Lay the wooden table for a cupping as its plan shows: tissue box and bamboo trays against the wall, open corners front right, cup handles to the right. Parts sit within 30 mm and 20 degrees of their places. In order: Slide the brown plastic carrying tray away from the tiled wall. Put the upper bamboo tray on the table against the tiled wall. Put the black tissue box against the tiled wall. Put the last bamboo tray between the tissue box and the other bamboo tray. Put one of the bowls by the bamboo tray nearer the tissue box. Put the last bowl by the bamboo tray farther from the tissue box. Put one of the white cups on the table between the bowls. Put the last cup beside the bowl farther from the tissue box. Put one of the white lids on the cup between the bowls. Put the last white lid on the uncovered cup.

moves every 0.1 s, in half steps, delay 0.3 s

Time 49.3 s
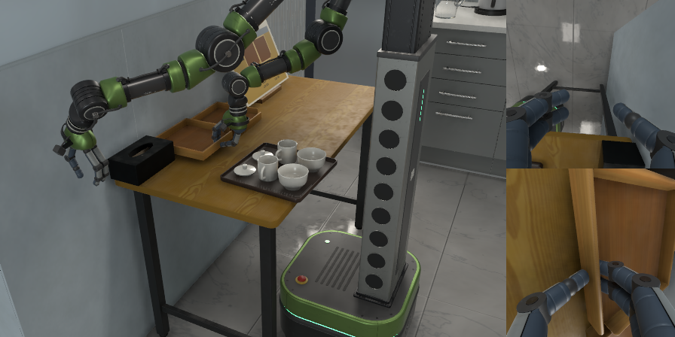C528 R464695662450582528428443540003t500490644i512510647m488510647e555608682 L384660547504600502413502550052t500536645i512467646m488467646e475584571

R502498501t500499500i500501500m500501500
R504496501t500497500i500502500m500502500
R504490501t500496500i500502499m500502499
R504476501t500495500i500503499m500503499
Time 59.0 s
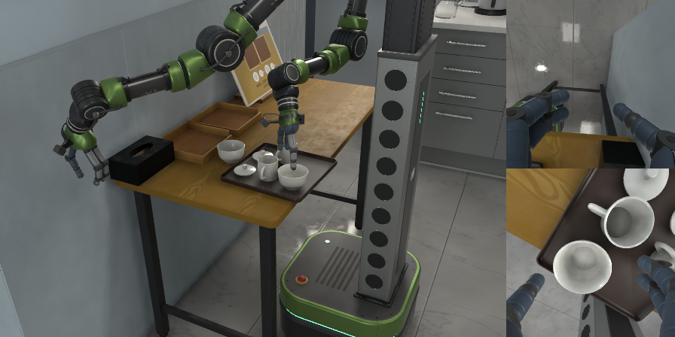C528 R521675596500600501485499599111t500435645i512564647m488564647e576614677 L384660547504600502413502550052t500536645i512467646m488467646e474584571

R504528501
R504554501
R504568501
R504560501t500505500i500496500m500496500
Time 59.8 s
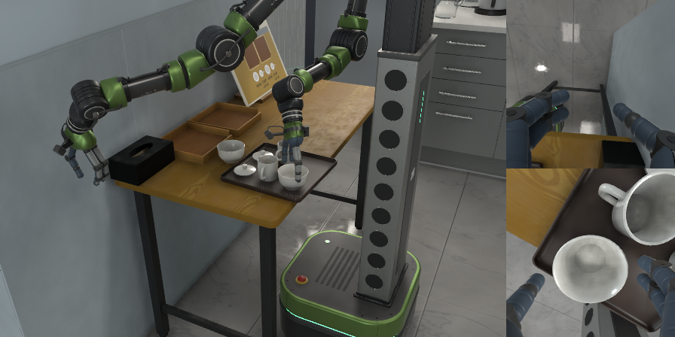C528 R523687595500600501485499599107t500438645i512562647m488562647e576613676 L384660547504600502413502550052t500536645i512467646m488467646e474584571

R502504501t500501500i500499500m500500499
R502506501498500499500t500506500i500496500m500497500
R502506501t500511501i500492501m500493501
R504506501t500516500i500488501m500489501
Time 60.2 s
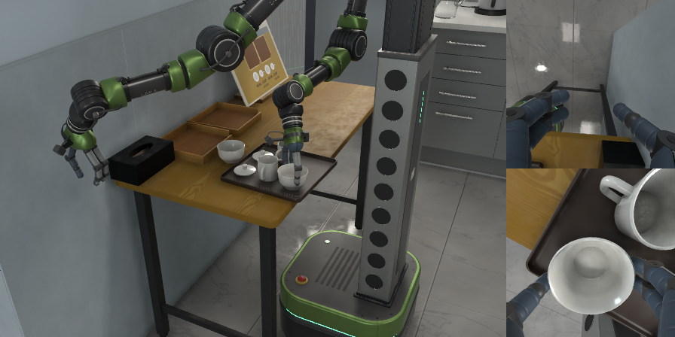C528 R523689595500600500485500599085t500449645i512551646m488551647e575613676 L384660547504600502413502550052t500536645i512467646m488467646e474584571

R503502503t500514500m500489501
R503498503t500515499i500487500m500487500
R503484503
R502466505500498500500
R496438511499492502500i500487500
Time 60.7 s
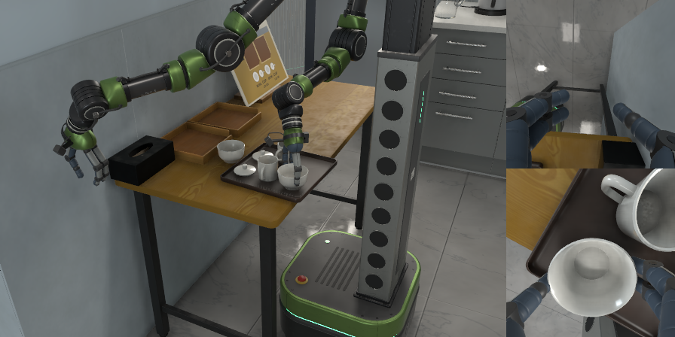C528 R523690595500600500485500599083t500451645i512551647m488551647e575613676 L384660547504600502413502550052t500536645i512467646m488467646e474584571

R491416525500486500500
R483408549500476500500
R475412572501464498500
R468430591500458500500
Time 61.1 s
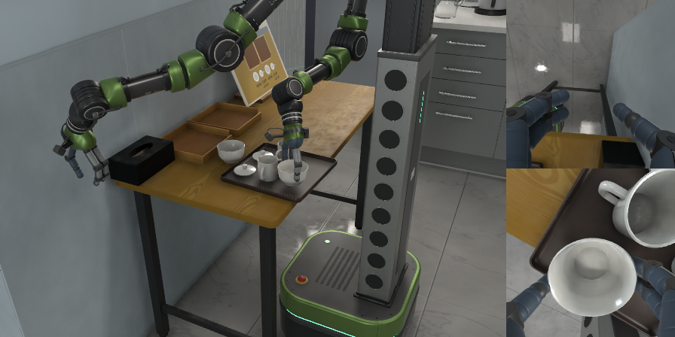C528 R522683596500600500482500598083t500451645i512551647m488551647e576614678 L384660547504600502413502550052t500536645i512467646m488467646e474584571

R465450600500454500500
R461472609502454501500
R459488617504454501500
R457506621505458504500
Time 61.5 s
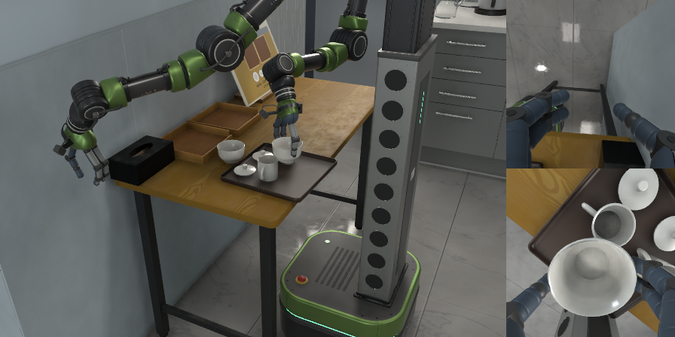C528 R517668609500600499462501592083t500451645i512551647m488551647e576615683 L384660547504600502413502550052t500536645i512467646m488467646e474584571

R457522621506460506500
R458538619509462512500
R457546614510462514500
R458550602510460514500
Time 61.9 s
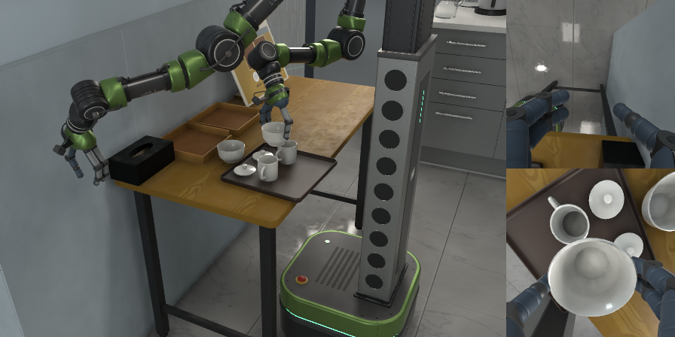C528 R510667629498600500438499579083t500451645i512551647m488551647e575615687 L384660547504600502413502550052t500536645i512467646m488467646e474584571

R457546587510458514500
R459540568510456514500
R463534557508456513500
R464528547506456513500
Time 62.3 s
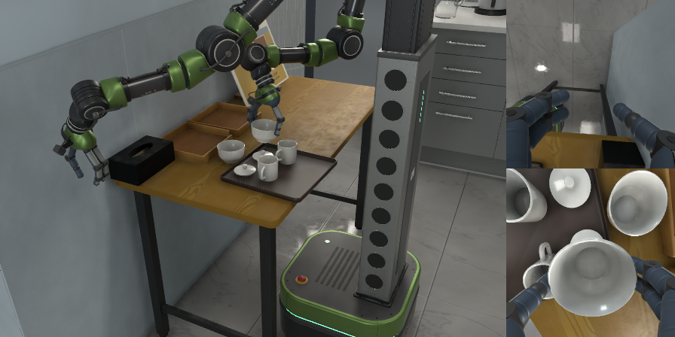C528 R502675649490599503422490561083t500451645i512551647m488551647e574615690 L384660547504600502413502550052t500536645i512467646m488467646e474584571

R469522540506456513500
R470518536504456512500
R475514534505456510500
R476512532503454510500
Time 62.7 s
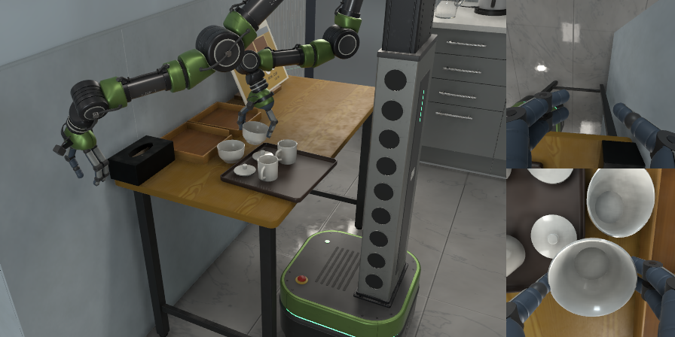C528 R494681659481598504409481537083t500451645i512551647m488551647e571614690 L384660547504600502413502550052t500536645i512467646m488467646e474584571

R479510531502454507500
R483508530502454507500
R487508530501454504500
R492506529501454503500
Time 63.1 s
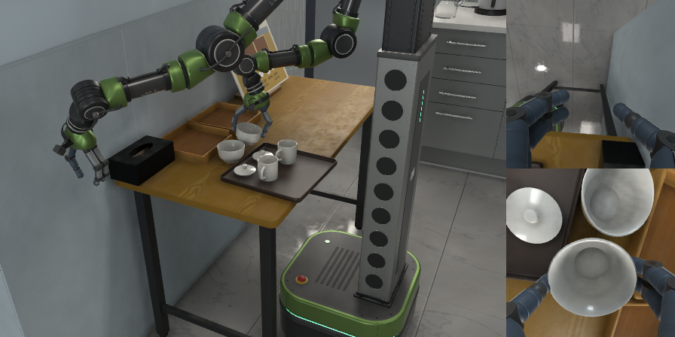C528 R489684665474597499404474510083t500451645i512551647m488551647e569614691 L384660547504600502413502550052t500536645i512467646m488467646e474584571

R494504530502454501500
R498502529503454499500
R502502530503456497500
R506500532503456497500
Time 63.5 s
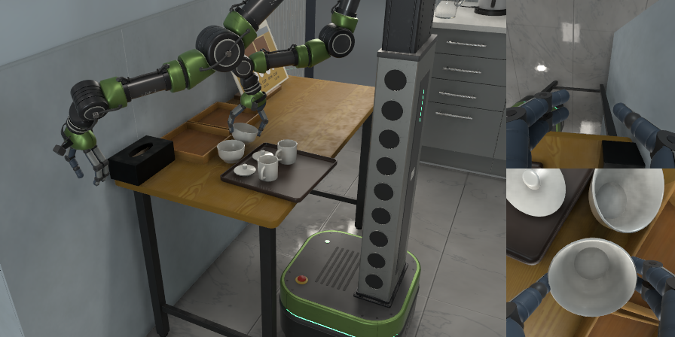C528 R486686670473596492406472482083t500451645i512551647m488551647e568614691 L384660547504600502413502550052t500536645i512467646m488467646e474584571

R510498533506456496500
R516498533506454494500
R518498534509456493500
R521498535509456493500
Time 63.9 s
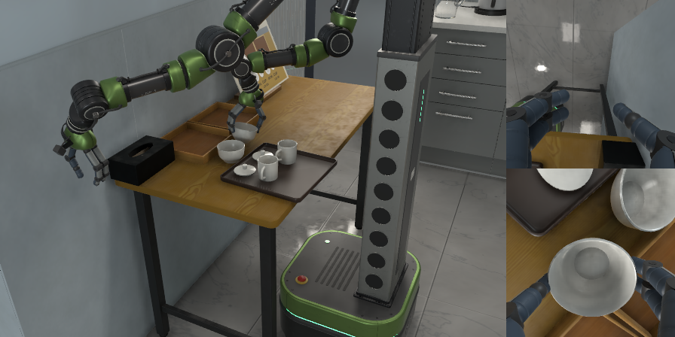C528 R486687676478597487414474456083t500451645i512551647m488551647e567614692 L384660547504600502413502550052t500536645i512467646m488467646e474584571

R524496534511456493500
R526496535512456491500
R528494533513456492500
R530494534513456492500
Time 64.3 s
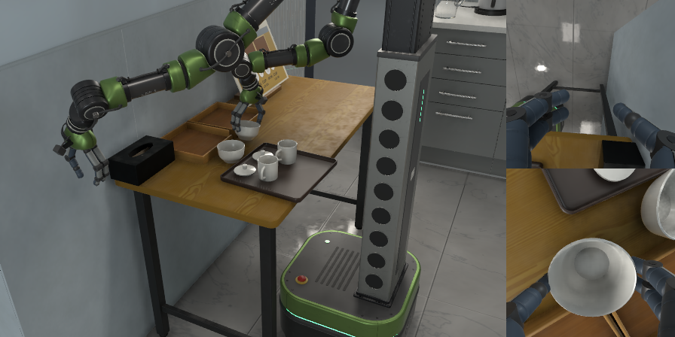C528 R489686682487598486429481433083t500451645i512551647m488551647e569614693 L384660547504600502413502550052t500536645i512467646m488467646e474584571

R534496535515458493500
R534496535515458495500
R536496536515458495500
R531496532512464496500
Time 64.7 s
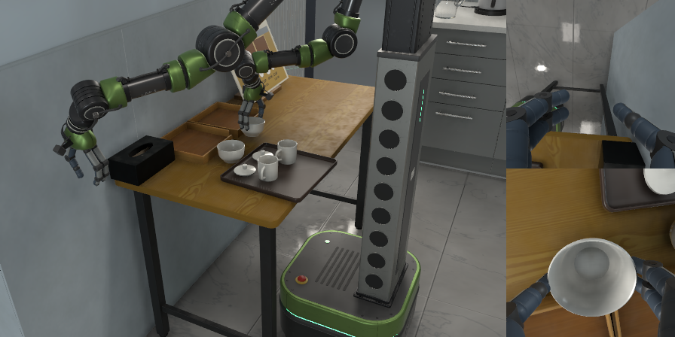C528 R494686688495600491449490414083t500451645i512551647m488551647e573615693 L384660547504600502413502550052t500536645i512467646m488467646e474584571

R527498526508472496500
R517498517505484498500
hold
hold
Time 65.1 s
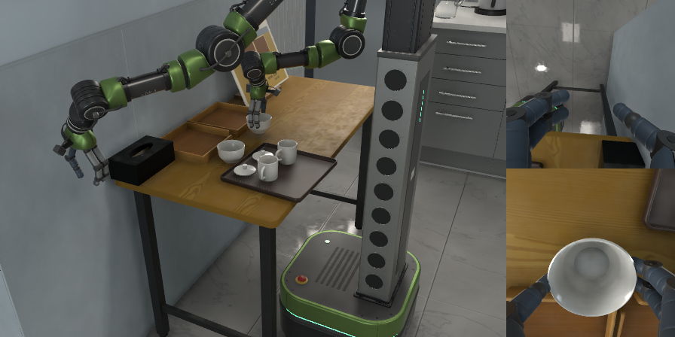C528 R500685694500600499471499404083t500451645i512551647m488551647e580616695 L384660547504600502413502550052t500536645i512467646m488467646e474584571

hold
R504510501499500502500
R504522501
R504528501
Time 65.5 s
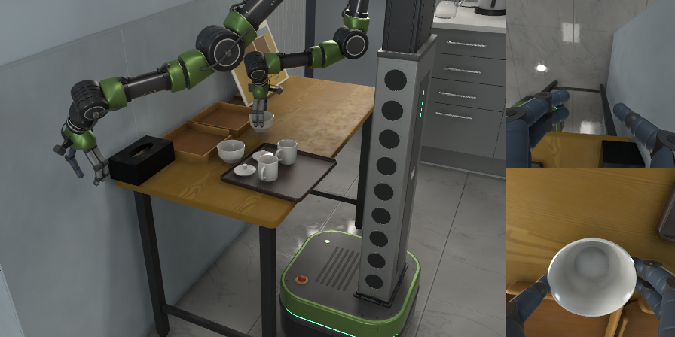C528 R502685695501600501476501403083t500451645i512551647m488551647e581617695 L384660547504600502413502550052t500536645i512467646m488467646e474584571

R502522501
R502516501
R502510501t500511500i500490500m500490500
R502502501t500504500i500497500m500497500
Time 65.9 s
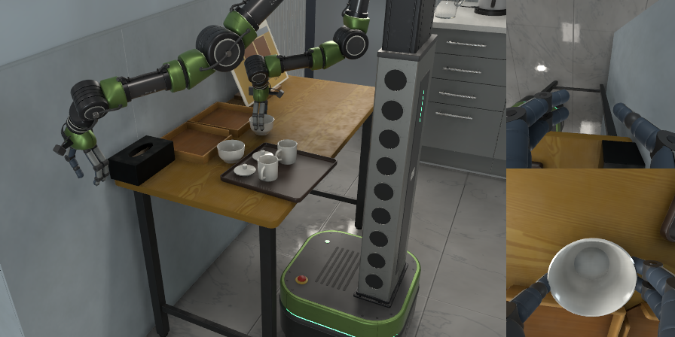C528 R502690696500600500476500403083t500451645i512551647m488551647e581617695 L384660547504600502413502550052t500536645i512467646m488467646e474584571

R502498501t500499500i500501500m500501500
R502496501t500498500i500502500m500502500
R502492501t500497500i500503500m500503500
R503480499t500496500i500504500m500504500
R506466496499498502500t500486500i500511500m500511500
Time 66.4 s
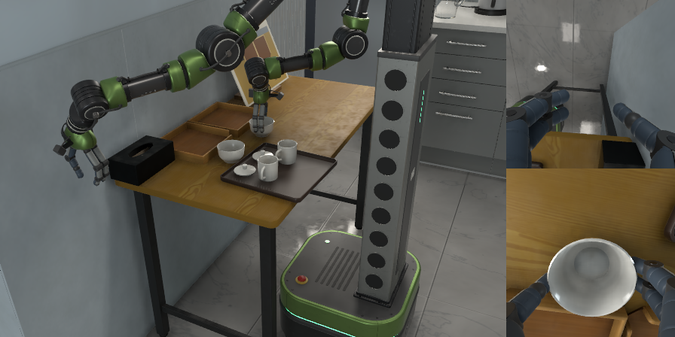C528 R502691696500600500476500403086t500449645i512552647m488553646e581617695 L384660547504600502413502550052t500536645i512467646m488467646e474584571

R513452475500490500500t500489500i500508500m500507500
R524446449500482500500t500506500i500495500m500495500
R534450416500472500500t500509500i500489500m500488500
R542458394500464500500t500507500i500489500m500489500
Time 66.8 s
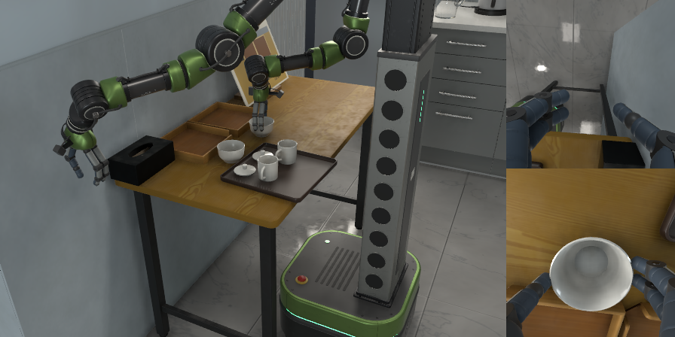C528 R502687695499600500477500403103t500440645i512560647m488560647e583617695 L384660547504600502413502550052t500536645i512467646m488467646e474584571

R546472381500460500500t500505500i500496500m500495500
R547480374501458498500m500499500
R547488374500458500500t500508500i500496500m500496500
R545490372498460499500t500503500i500498500m500498500
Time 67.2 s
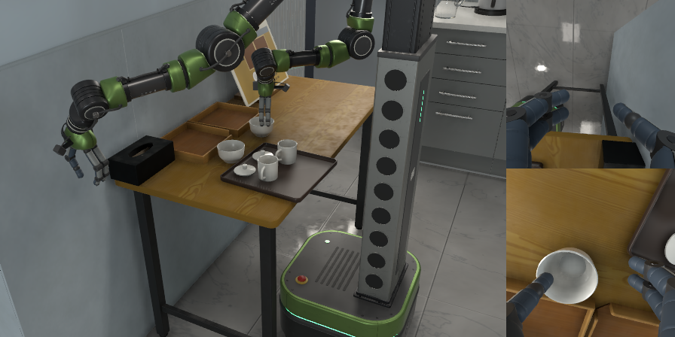C528 R507678680499600501495501400087t500446645i512551647m488550647e587617694 L384660547504600502413502550052t500536645i512467646m488467646e474584571

R545494374498460499500t500499500m500499500
R542494375496462499500m500501500
R538496393496466499500t500498500
R530496415496474499500
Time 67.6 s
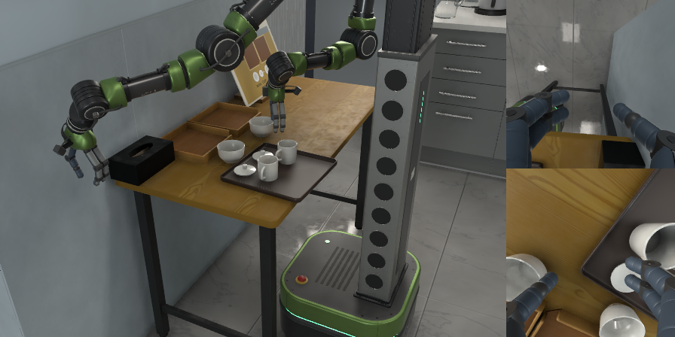C528 R515676657499600501520501402079t500452645i512549647m488548647e587617692 L384660547504600502413502550052t500536645i512467646m488467646e474584571

R520498450498484499500
hold
R504498495
hold
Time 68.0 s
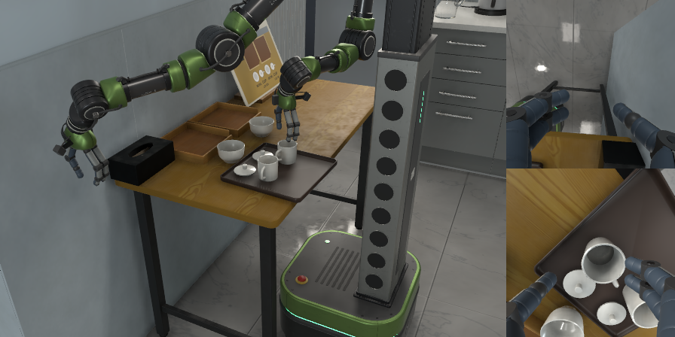C528 R521675639500600500539500408082t500450645i512549647m488549647e585617687 L384660547504600502413502550052t500536645i512467646m488467646e474584571

hold
R500526500
R500550500
R501564503
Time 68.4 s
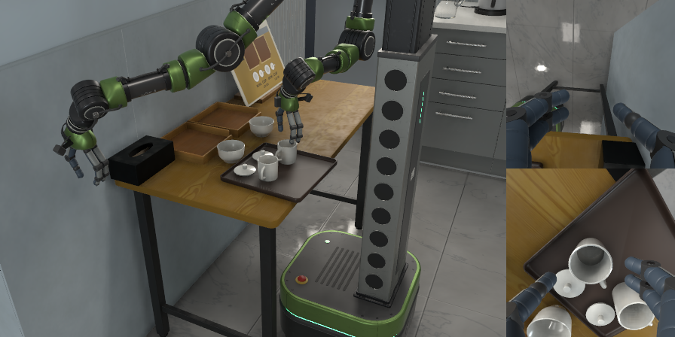C528 R522675637500600500541500409082t500450645i512549647m488549647e585617687 L384660547504600502413502550052t500536645i512467646m488467646e474584571

R501558503t500505500i500496500m500496500
R501540503t500513500i500488500m500488500
R502522501m500488500
R504510501t500512500i500488500m500488500
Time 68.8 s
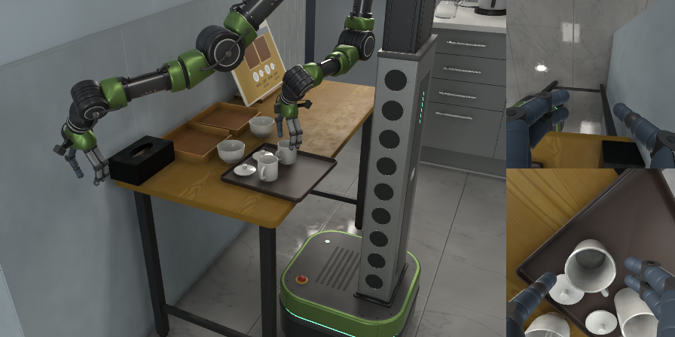C528 R521684637500600500540500409081t500450645i512549647m488549647e584616686 L384660547504600502413502550052t500536645i512467646m488467646e474584571

R504506501t500511500i500488500m500488500
R504506501t500505499i500497499m500497499
R504508501t500511498i500493499m500493499
Rt500517496i500488498m500489498
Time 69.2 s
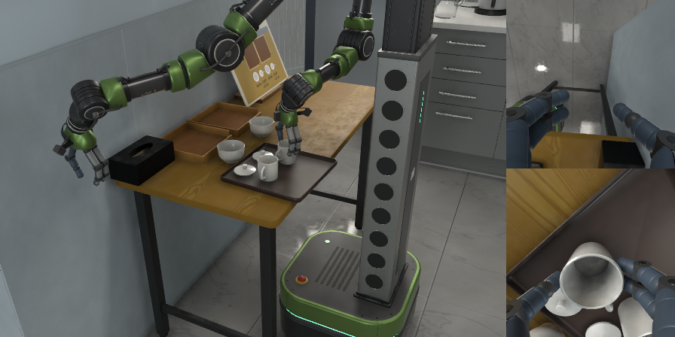C528 R521688637500600500540500409059t500462645i512538647m488538647e584616686 L384660547504600502413502550052t500536645i512467646m488467646e474584571

R504508501
R504506501t500518497i500486498m500487498
R504502501t500517497m500486498
R501492504501502498500
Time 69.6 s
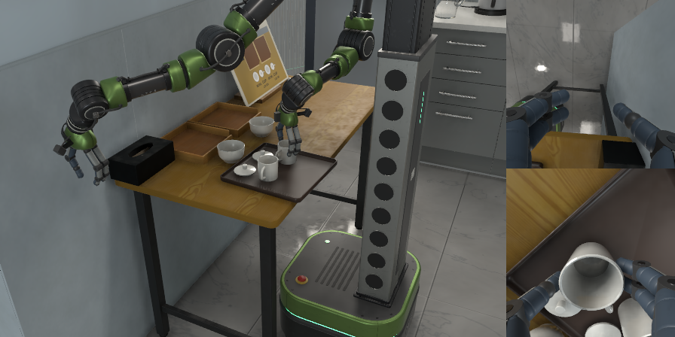C528 R521688637499600499540500409057t500463645i512538646m488537646e584616686 L384660547504600502413502550052t500536645i512467646m488467646e474584571

R496478511500506500500
R483468530498516499500
R467466550497528501500
R455470567495538502500
R446474574495542502500
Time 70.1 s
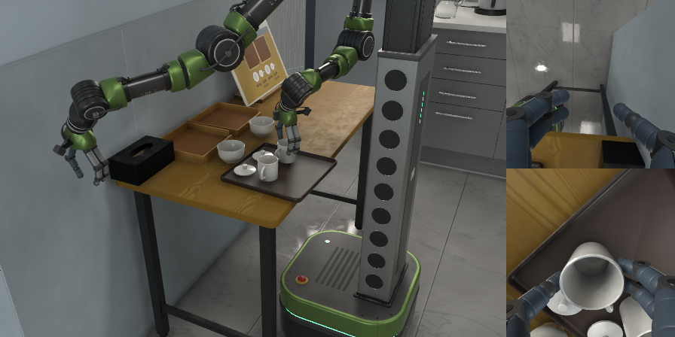C528 R520685639500600499537499407057t500463645i512538646m488537646e584616686 L384660547504600502413502550052t500536645i512467646m488467646e474584571

R444480576495544502500
R443484571495544502500
R445488565494546504500
R447492560494546504500
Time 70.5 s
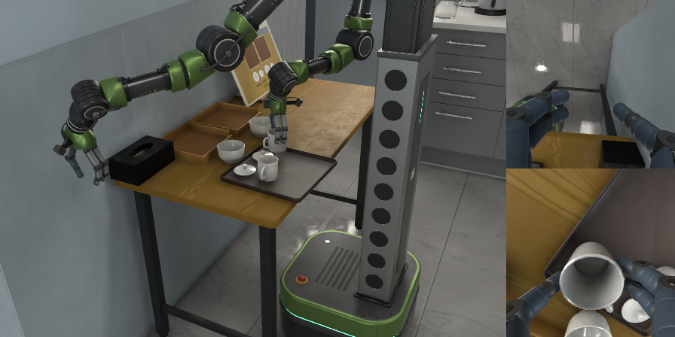C528 R511681651499600496513496401057t500463645i512538646m488537646e582616689 L384660547504600502413502550052t500536645i512467646m488467646e474584571

R450498552494546504500
R450500544494544504500
R452504534494544506500
R453508526494544506500
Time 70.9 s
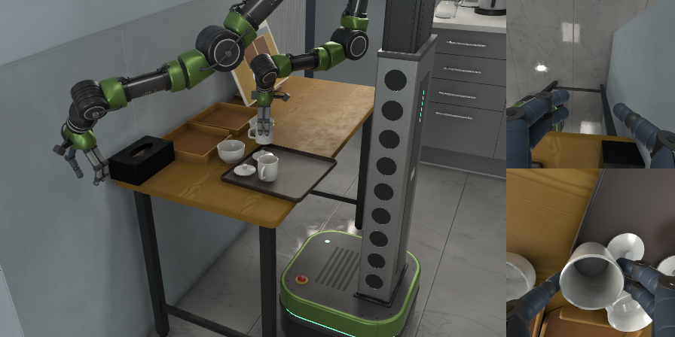C528 R500680662495600493484492402057t500463645i512538646m488537646e577616689 L384660547504600502413502550052t500536645i512467646m488467646e474584571

R460512518492544506500
R464512511492544506500
R471512505491546507500
R475510500491546507500
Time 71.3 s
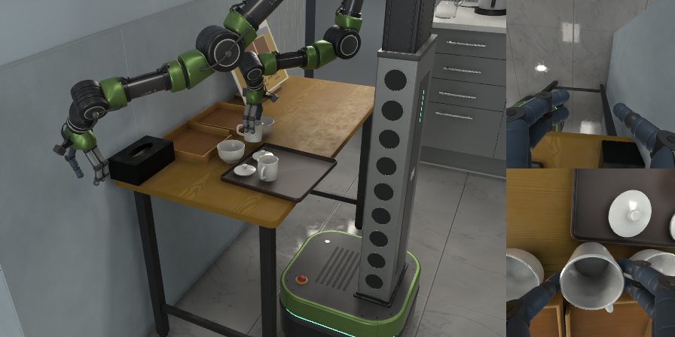C528 R492681667490599490459487410057t500463645i512538646m488537646e570614688 L384660547504600502413502550052t500536645i512467646m488467646e474584571

R482510498491544507500
R485508495492544506500
R491508495492544506500
R495506496494544506500
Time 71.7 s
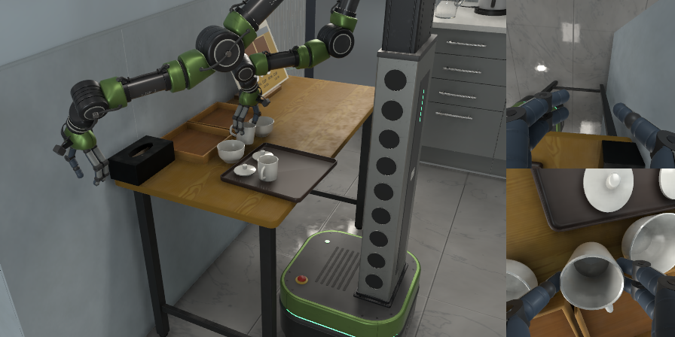C528 R486684668483598489436480426057t500463645i512538646m488537646e566613688 L384660547504600502413502550052t500536645i512467646m488467646e475584571

R499502497494544506500
R501500496494546504500
R503498497495546502500
R503498497495546502500
